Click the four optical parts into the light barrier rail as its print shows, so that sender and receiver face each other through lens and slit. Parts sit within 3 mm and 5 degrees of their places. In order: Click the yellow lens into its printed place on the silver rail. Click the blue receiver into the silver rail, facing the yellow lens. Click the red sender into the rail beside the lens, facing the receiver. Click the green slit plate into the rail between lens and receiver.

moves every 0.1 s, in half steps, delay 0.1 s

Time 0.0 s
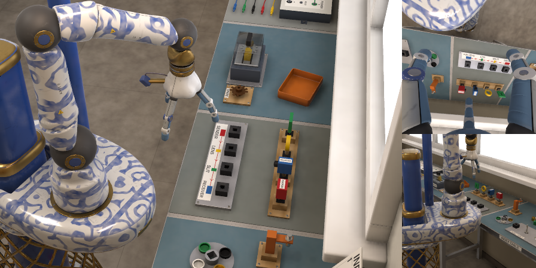C542 R489777573500600500553500585142t500418647i571541647m429541647e417690543

hold
B499502502
B497506507
B493511513
B490517520
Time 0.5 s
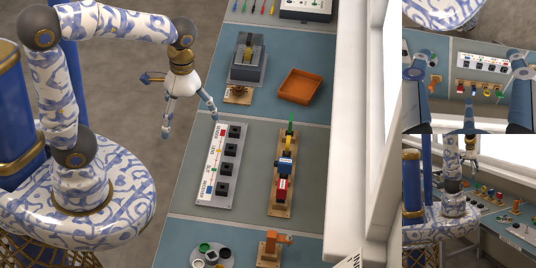C542 R489777576500600500551500586142t500418647i571541647m429541647e418690545

B487523526
B485527531
B482529534
B480532538
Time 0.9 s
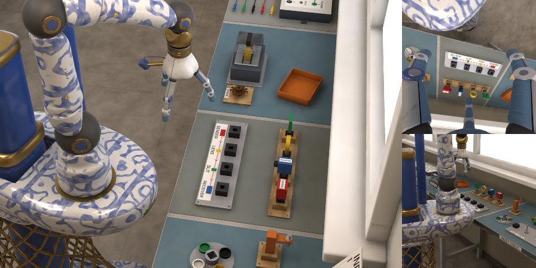C542 R487777595500600500544500590142t500418647i571541647m429541647e418690556

B479534540
B479535541
B479535541
B480533539
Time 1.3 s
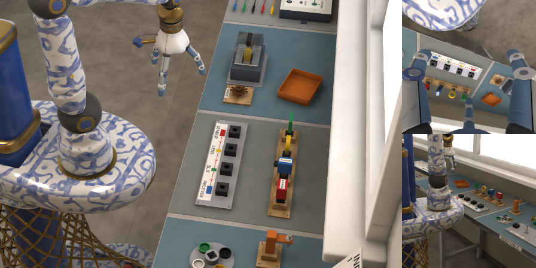C542 R480777621500600500533500594142t500418647i571541647m429541647e417690574

B482531536
B484528533
B486524528
B488520523
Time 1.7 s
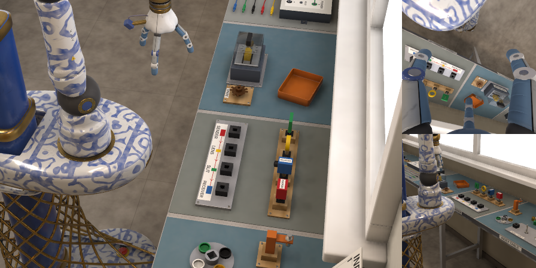C542 R472777644500600500522500597142t500418647i571541647m429541647e415690590

B491515517
B495509510
hold
hold
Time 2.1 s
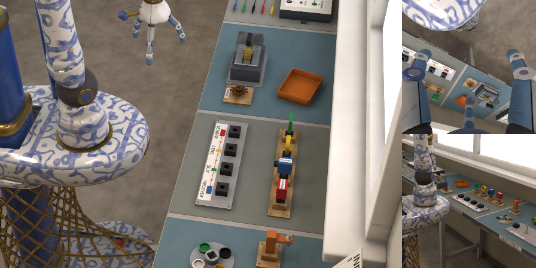C542 R468777653500600500518500598142t500418647i571541647m429541647e413690598

hold
hold
hold
hold
R505500497500502500500t500503500i497499500m503499500
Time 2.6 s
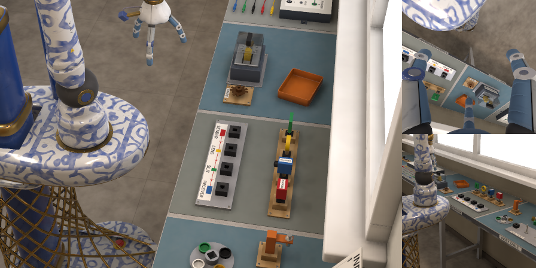C542 R468777652500600500518500598142t500418647i571541647m429541647e413690598

R511500494500506500500t500509500i493496500m507496500
R521504488500510500500t500512500i490494500m510494500
R530510484500516500500t500510500i491494500m509494500
R542516478500522500500t500508500i491495500m509495500
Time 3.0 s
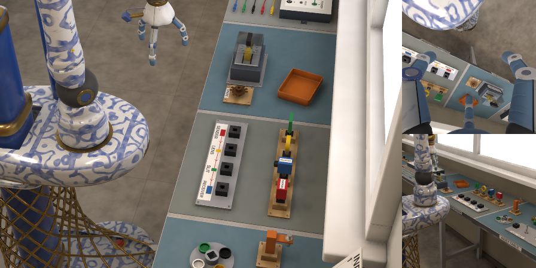C542 R472778651500600500524500597128t500428647i562536647m438536647e413690599

R553520473500526500500t500506500i491495500m509495500
R565526467500532500500t500505500i491495500m509495500
R574528461500536498500t500505500i491495500m509495500
R579528458498536498500t500507500i491495500m509495500
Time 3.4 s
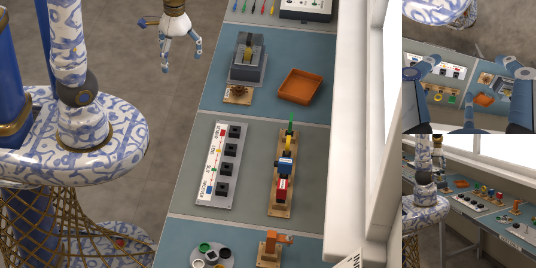C542 R484783644499600500545500589106t500436647i552530647m448530647e420690602

R581528456498536498500t500508500i491494500m509494500
R581530458500536498500t500508500i490494500m510494500
R581530458500538498500t500508500i490494500m510494500
R581530456498538498500t500508500i490494500m510494500
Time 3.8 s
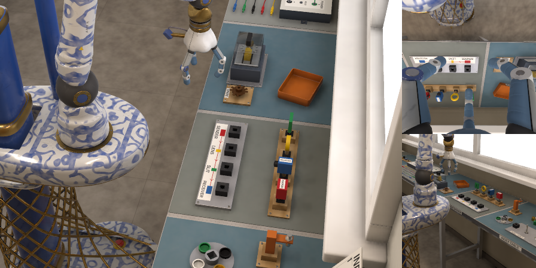C542 R502790635499600500568500574084t500445647i541524647m459524647e433691606

R581528458498536498500t500508500i489494500m511494500
R581528458500536498500t500509500i495497500m505497500
R581528458500536498500t500512500i495497500m505497500
R583530457498538498500t500512500
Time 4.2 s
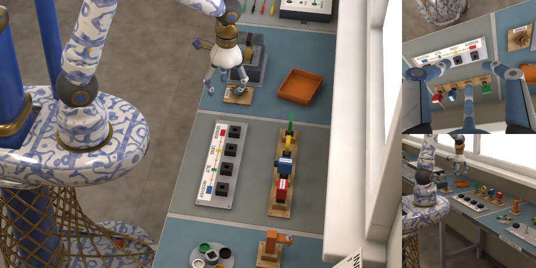C542 R520796626499600500585500552062t500456647i531518647m469518647e448695609

R583530459498538498500t500505499i491495498m509495498
R581528458500536498500t500516494i477487490m523487490
R581528458500536498500t500505499i496498499m504498499
R580528460500536498500t500501501i506504502m494504502
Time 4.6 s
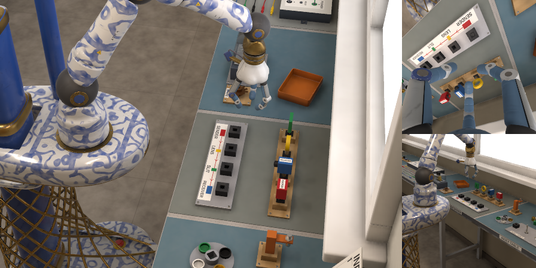C542 R538803617499600500597501526031t500470644i517510643m483510643e464703610

R580528460500536498500
R574528463498536498500
R564530469498532498500
R553530475500526498500t500499500
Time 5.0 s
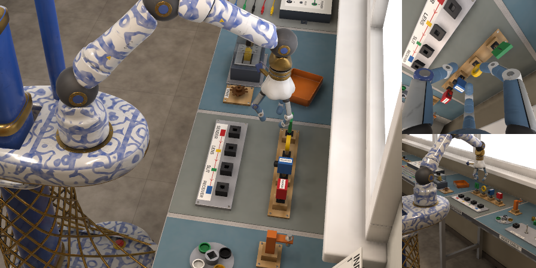C542 R556810607499600500600501496048t500468647i528516647m472516647e481717609

R541528480500522498500
R530524486500516498500i501500500m499500500
R520520492500510498500
R511512496
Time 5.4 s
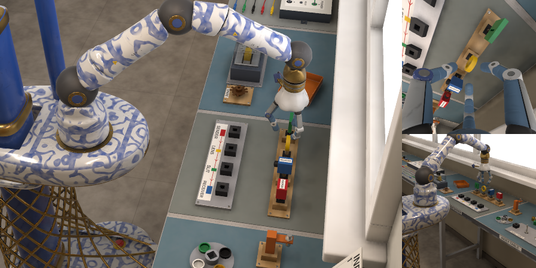C542 R563816604499600500599501484050t500467647i528516647m472516647e487725608

R502506498
R500502500
hold
hold
R500504500500502500500
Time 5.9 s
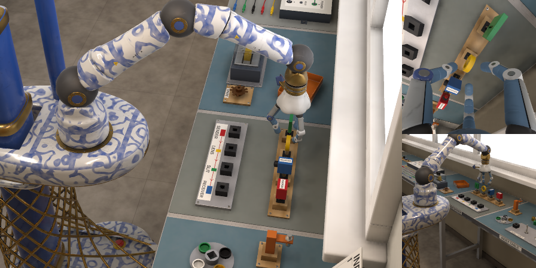C542 R564817604500600500599500483050t500467647i529516647m471516647e488726608

R500510500
R500522500
R498530502
R498538502500502500500
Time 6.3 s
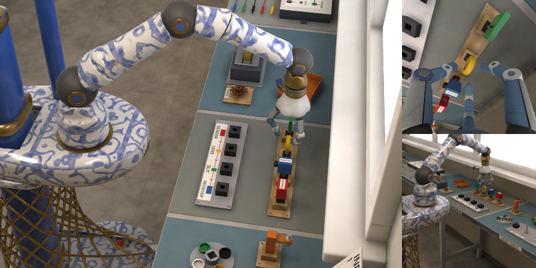C542 R564820604500600500598500482050t500467647i529516647m471516647e488726608

R500542500t500503500i498499500m502499500e508516510
R500542500t500504499i494497498m506497498
R500542500t500502500i498499500m502499500
R500538498t500501500i499499500m501499500
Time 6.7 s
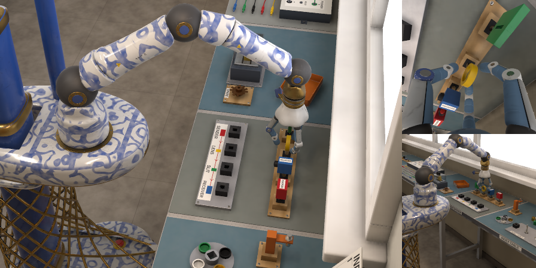C542 R564831604500600500598501481043t500470646i525515646m475515646e491731609

R500534498t500505499i494497498m506497498
R500524500t500501500i499499500m501499500
R500514500t500504500i497498500m503498500
Rt500501500m501500500
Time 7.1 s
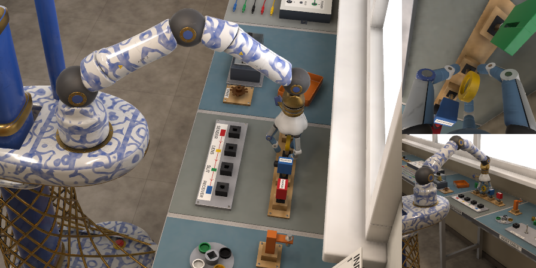C542 R564836604500600500598500481038t500472646i523513646m477513646e493734609

Rt500508497i490494496m510494496
R500500500t500503501i497499501m503499501
Rt500502501i498499501m501499501
Rt500501502i500500502m500500502
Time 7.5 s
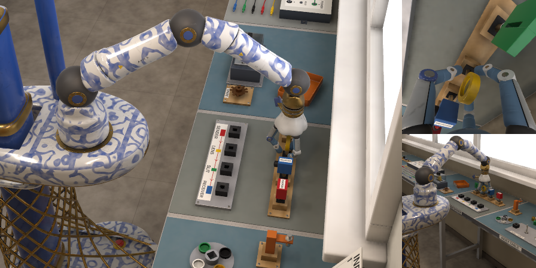C542 R564836604500600500598500481027t500477646i518510645m482511645e493734609

Rt500504501i497498501m503498501
Rt500505500i496498500
Rt500505500i496498500m504498500
Rt500506500i495497500m504497500
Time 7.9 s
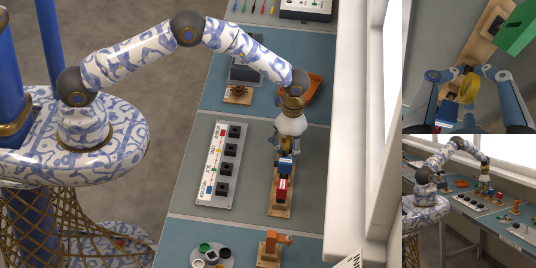C542 R564836604500600500598500481022t500481647i516509647m483510647e493734609

Rt500505500m504497500
Rt500505500i495497500m504498500
Rt500504498i495497497m505498497
Rt500510494i487492492m513493492
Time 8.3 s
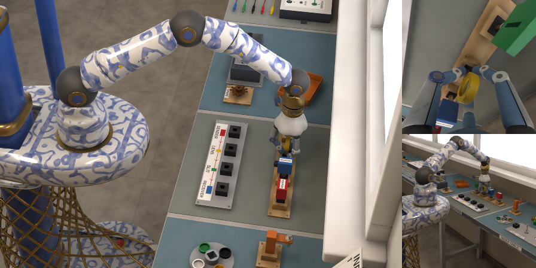C542 R564836604500600500598500481016t500485647i514508648m485508648e493734609

Rt500516491i480488486m520489487
Rt500517491i477487485m522487486
hold
Rm522487485
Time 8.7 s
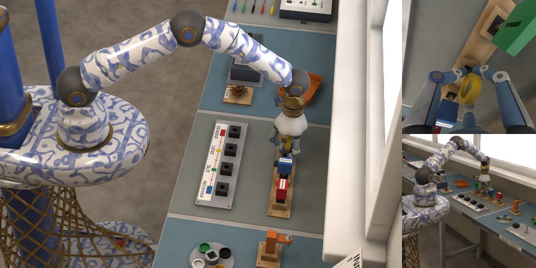C542 R564836604500600500598500481015t500487646i514508647m485509647e493734609

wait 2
R498492500
R498480500
R498464500
R498448500500502500500
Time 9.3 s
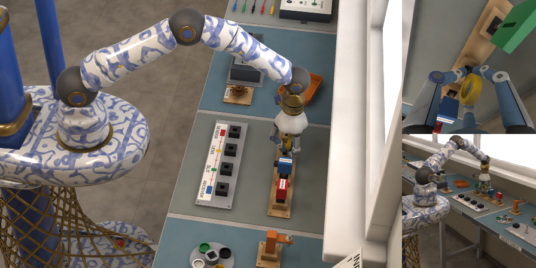C542 R564834604500600500598500481015t500487646i514509647m485509647e492733609

R496438501500512500500
R491440502500520500500
R487452501500528500500
R485466503500534500500
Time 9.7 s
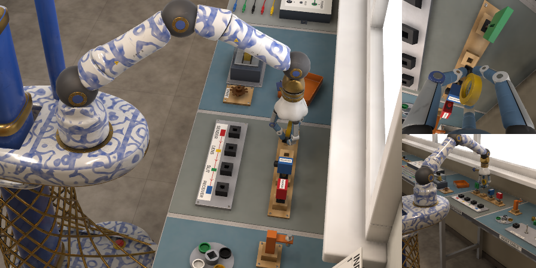C542 R562821604500600500596500471015t500487646i514509647m486509647e488727609

R479482504500538500500
R474494505500538500500
R470498506500536500500
R464500506500536500500
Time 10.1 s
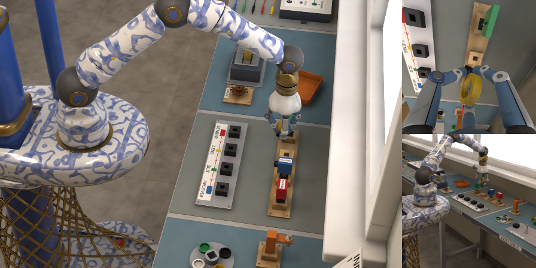C542 R558818605501600500584500446015t500487646i514509647m486509647e484722612

R458498505500538502500
R454498506500538502500
R451500508500538500500
R447500509500536500500
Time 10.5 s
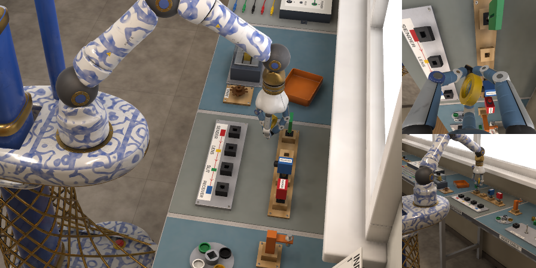C542 R548818606500600500565500424015t500487646i514509647m486509647e478716615

R445498508500536500500
R447498509500538500500
R451498508500538502500
R456500507500538502500
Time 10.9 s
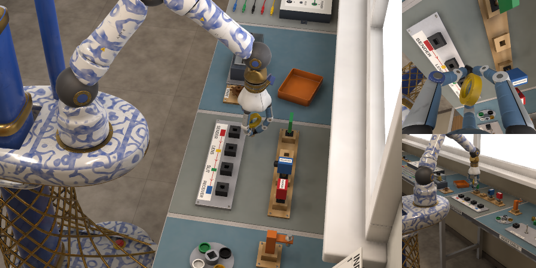C542 R535818608500600500537500407015t500487646i514509647m486509647e469708618

R460500506500536500500
R464498506500536500500
R470498506500538500500
R474500505502538502500
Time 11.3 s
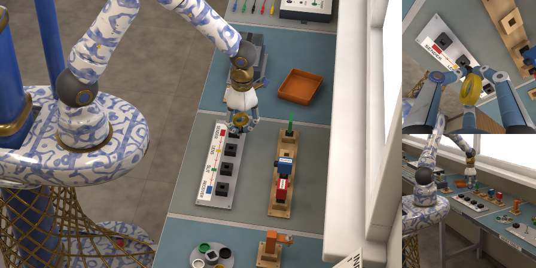C542 R528818609501600500513499401015t500487646i514509647m486509647e464706620

R481500502502536502500
R485500503500534500500
R489498502500526500500
R494498501500516500500
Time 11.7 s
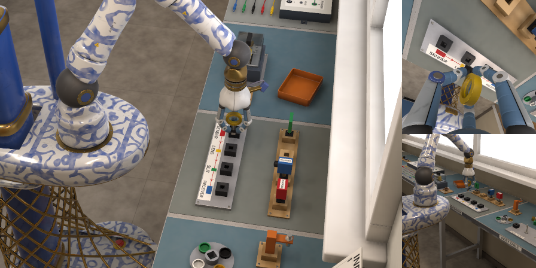C542 R524818610500600500486500401015t500487646i514509647m486509647e461704622

R498500500500508500500
hold
hold
hold
R500508500496500501500
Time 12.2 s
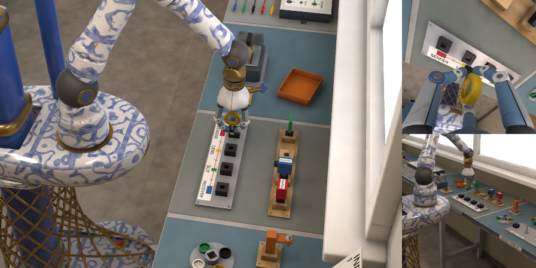C542 R523818610500600500481500402015t500487646i514509647m486509647e461704622

R498520500493500503500
R498534502491498502500
R498544502494498501500e523524527
R500542500496500501500e522524523
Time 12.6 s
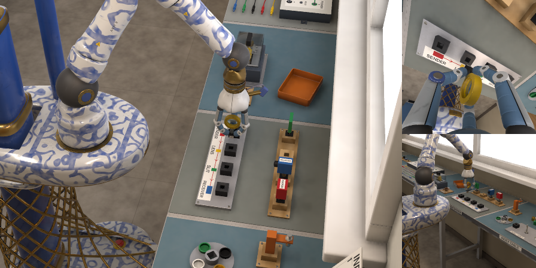C542 R523822610499600496482496402015t500487646i514509647m486509647e463706625

R500536500496500501500e520520513
R500526500e513514507
R500518500
R500514500
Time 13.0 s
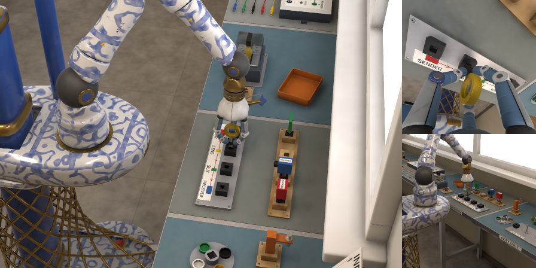C542 R523831610498600493482493402015t500487646i514509647m486509647e467711628

R500516500
R500520500
R500522500
R500522500
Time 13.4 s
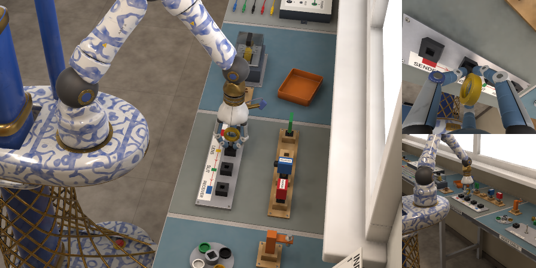C542 R523835610498600493482493402015t500487646i514509647m486509647e470713629

R500526500
R500530500
R500532498
hold
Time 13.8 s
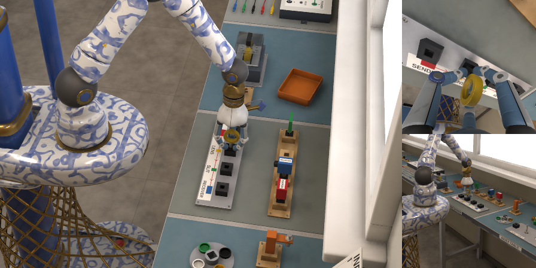C542 R523836610499600493482493402015t500488645i514510647m485510647e471714629

hold
R500524498
R500514498
R498504498
R498496498
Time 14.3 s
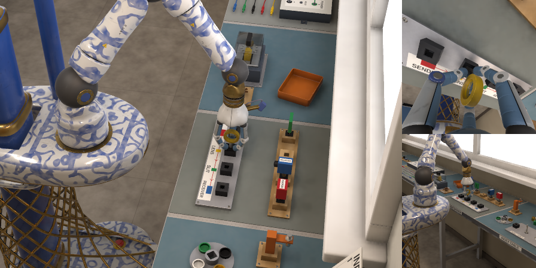C542 R523836610498600493482493402015t500488645i514510647m485510647e470714629

R500494498
hold
hold
R500496500t500512493i480488487m520488488
Rt500502497i492494493m509495494
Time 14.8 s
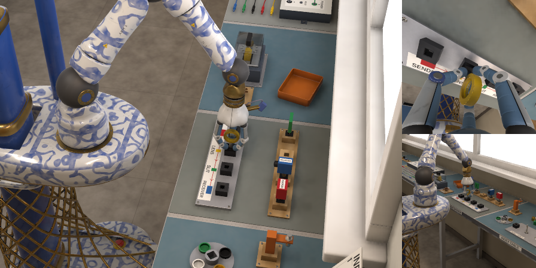C542 R523835610498600493482493402015t500487646i514509647m485509647e470713629

Rt500490500i505502498m496502498
Rt500485501i510505499m491505499
Rt500485502i511506501m490506501
Rt500492501i508505501m492505501
Rm497502501
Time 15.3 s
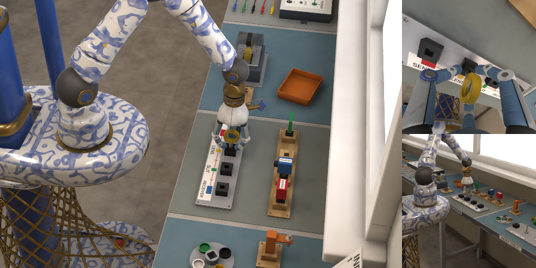C542 R523835610498600493482493402033t500474646i521512646m479512646e470713629

Rt500501500
hold
hold
R500492500t500494500i505502500m495503500
R500480500t500494500
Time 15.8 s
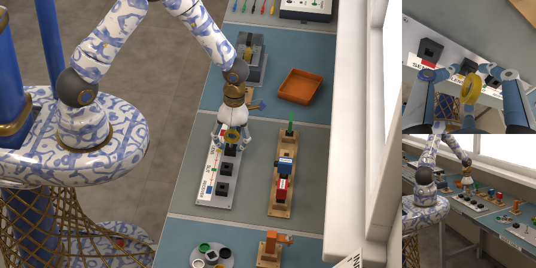C542 R523835610498600493482493402040t500473647i524514646m476514647e470713629

R500464500m496502500
R498448500
R498434498
R500430498t500501500i499500500m501499500
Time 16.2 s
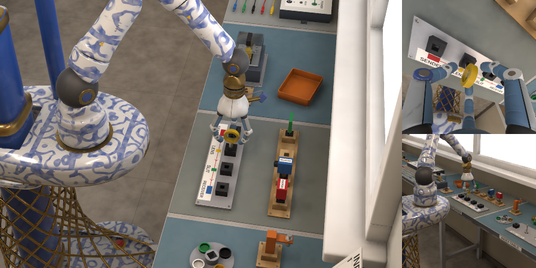C542 R523825610498600493482493402050t500467647i529516646m471516647e466709628

R510440490500496500500m501500500
R523454480502492500500
R542474468502486502500
R556488457502478502500
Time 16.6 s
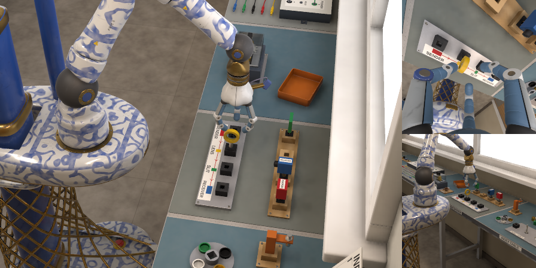C542 R526813607499600494486494401048t500468647i528516646m472516647e460705624

R569496446504472501500
R577500437504468499500
R582500436504466499500
R579500437504466499500
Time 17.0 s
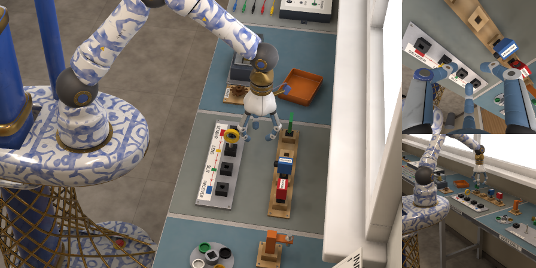C542 R542813595498600496508496400048t500468647i528516646m472516647e472711618

R572504442505470497500
R563510448505474497500
R547516463502482498500
R532520476500488498500
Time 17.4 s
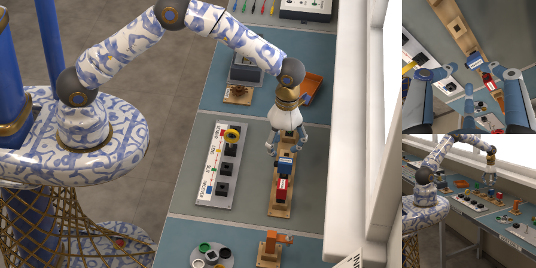C542 R557814583499600500529500404048t500468647i528516646m472516647e484721608

R515518489500494498500
R505512495500498498500
hold
hold
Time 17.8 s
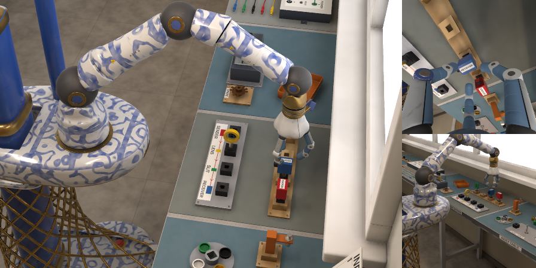C542 R560817581500600500533500406048t500468647i528516646m472516647e488726605

hold
R500506502
R500514502
R502524502
R502532502
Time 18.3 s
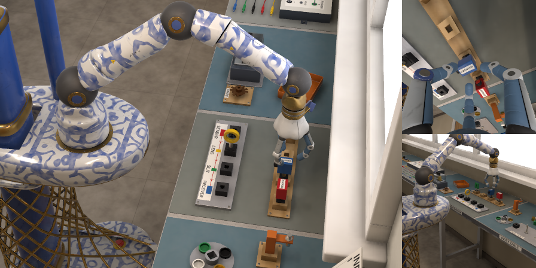C542 R560819581500600500533500406048t500468647i528516646m472516647e488726605

R502536500
R500536500t500503500i498499500m502499500
R500528500t500504499i495497499m506496498
R500516500t500515495i482490493m518489492
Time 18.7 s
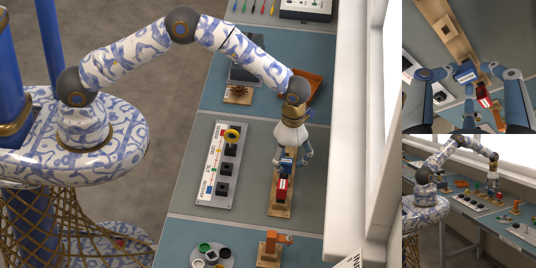C542 R561827582500600500533500406048t500468647i528516646m473516647e490729605

R500506500t500503499i497498499m504497499
Rt500497501i503502502m496502502
Rt500501501i498499501m502499501
Rt500517493i479488489m521488489
